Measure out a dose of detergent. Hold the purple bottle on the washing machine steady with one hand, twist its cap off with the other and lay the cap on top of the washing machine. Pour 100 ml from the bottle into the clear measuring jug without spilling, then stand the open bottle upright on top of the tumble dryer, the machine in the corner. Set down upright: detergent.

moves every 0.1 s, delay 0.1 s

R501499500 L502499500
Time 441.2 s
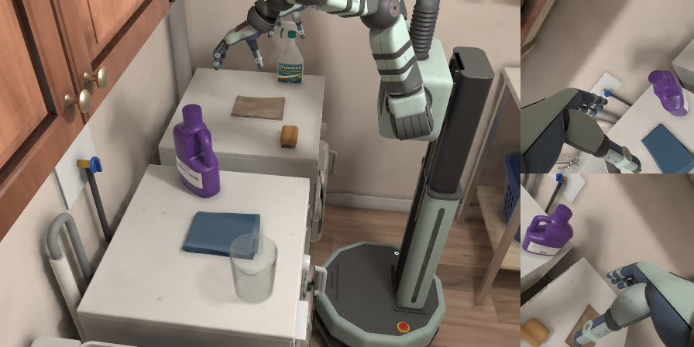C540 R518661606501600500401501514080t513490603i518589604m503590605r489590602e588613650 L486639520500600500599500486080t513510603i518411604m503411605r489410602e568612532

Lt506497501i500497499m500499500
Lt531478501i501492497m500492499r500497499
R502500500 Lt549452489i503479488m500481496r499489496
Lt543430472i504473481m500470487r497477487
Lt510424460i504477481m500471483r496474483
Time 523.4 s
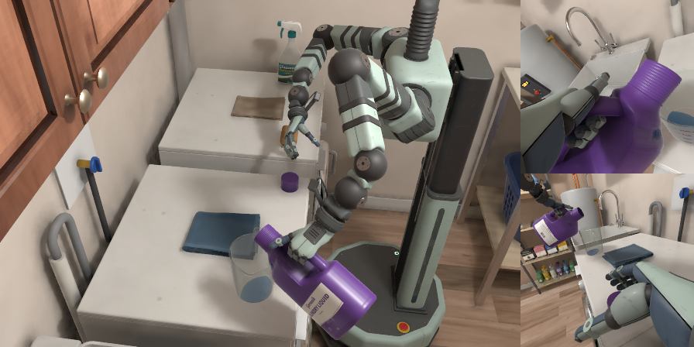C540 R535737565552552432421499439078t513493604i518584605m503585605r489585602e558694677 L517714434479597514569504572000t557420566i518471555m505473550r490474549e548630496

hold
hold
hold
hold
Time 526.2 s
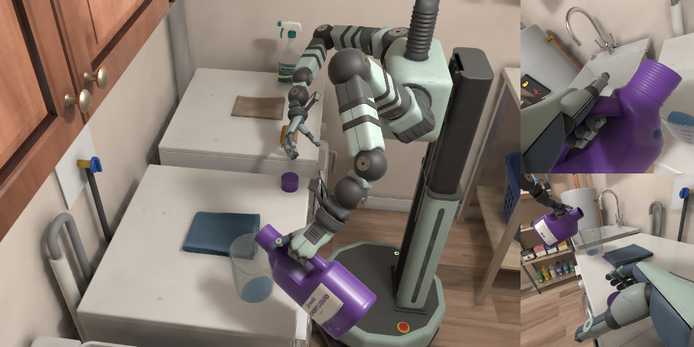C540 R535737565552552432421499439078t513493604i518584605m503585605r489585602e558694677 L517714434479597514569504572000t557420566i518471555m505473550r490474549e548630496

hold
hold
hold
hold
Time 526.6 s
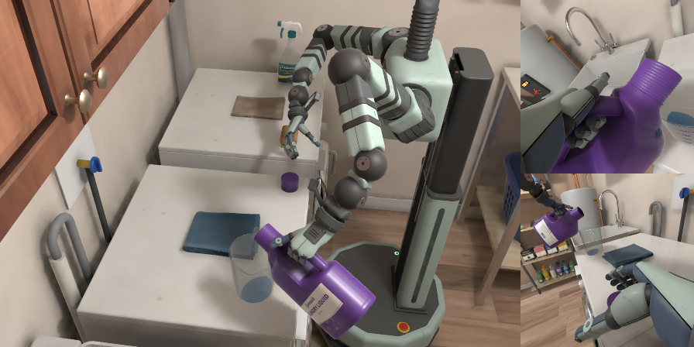C540 R535737565552552432421499439078t513493604i518584605m503585605r489585602e558694677 L517714434479597514569504572000t557420566i518471555m505473550r490474549e548630496

L503490501496500496500
L504488499494500496500
L503489500492501495500
L502492502492501493500
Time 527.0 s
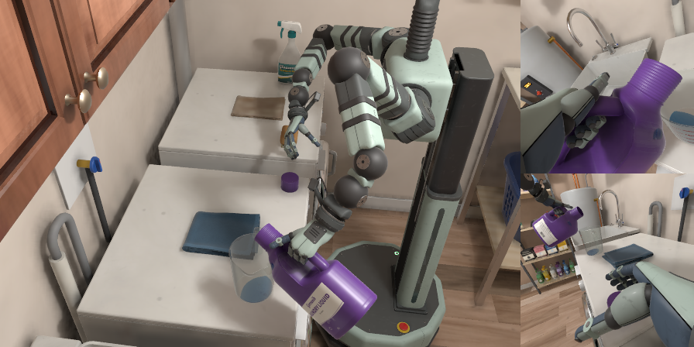C540 R535737565552552432421499439078t513493604i518584605m503585605r489585602e558694677 L517713433480597512569505572000t557420566i518471555m505473550r490474549e548629497

L502493502493500492500e490507509
L502493503494500493500e491507508
L502493502494500494500e492507507
L502492502494500494500e494506507
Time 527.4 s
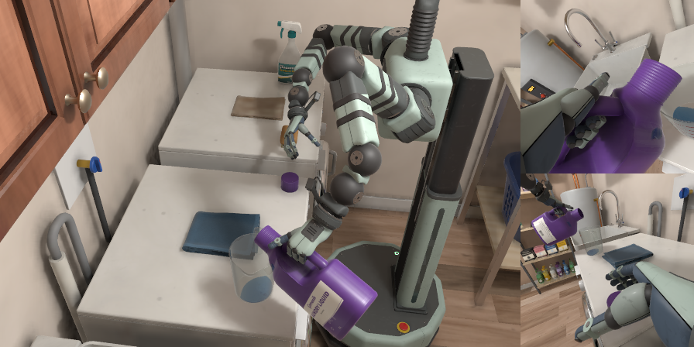C540 R535737565552552432421499439078t513493604i518584605m503585605r489585602e558694677 L517713433485599508570505571000t557420566i518471555m505473550r490474549e546630500

L503492502e495505506
Le495504503
hold
hold
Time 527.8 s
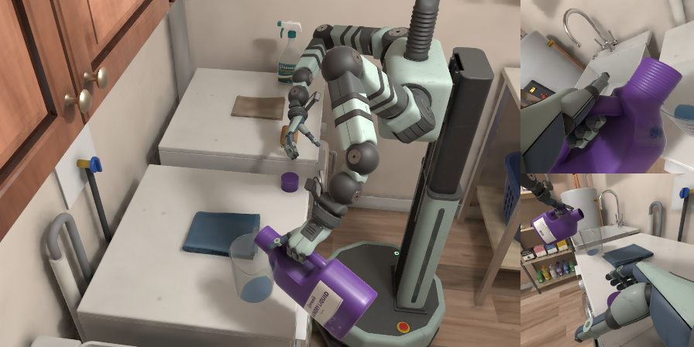C540 R535737565552552432421499439078t513493604i518584605m503585605r489585602e558694676 L517714433486599506570505571000t557420566i518471555m505473550r490474549e545631501

hold
hold
hold
hold
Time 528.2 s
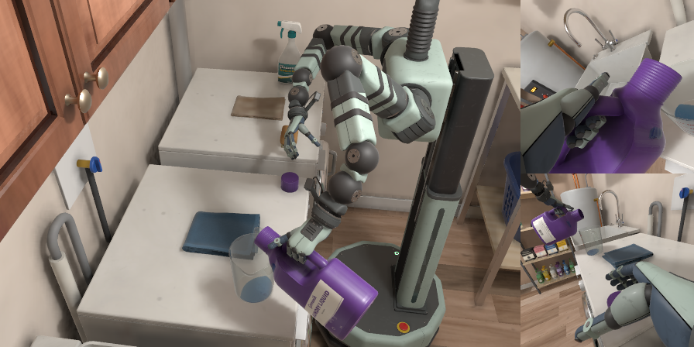C540 R535737565552552432421499439078t513493604i518584605m503585605r489585602e558694677 L517714433486599506570505571000t557420566i518471555m505473550r490474549e544631502

hold
hold
hold
hold
